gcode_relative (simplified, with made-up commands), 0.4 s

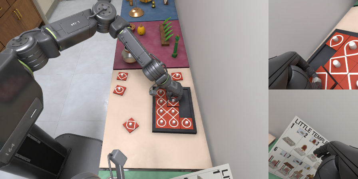R 556 -121 277, 0 0 -100, 100 0 0, 81, tips 13 -10 103, 18 89 104, 3 90 105, -11 90 102, -24 88 86. L 570 324 37, 1 2 -100, -100 -2 -1, 3, tips 13 -28 104, 14 -48 106, 6 -38 52, -8 -35 47, -18 -35 43. Base. Camera 531 -122 703, -19 57 -80, 97 22 -7

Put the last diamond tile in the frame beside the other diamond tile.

T2 G91 G1 X-1.6 Y-3.0 Z-3.3 A0.0 B0.0 C0.0 S0.0
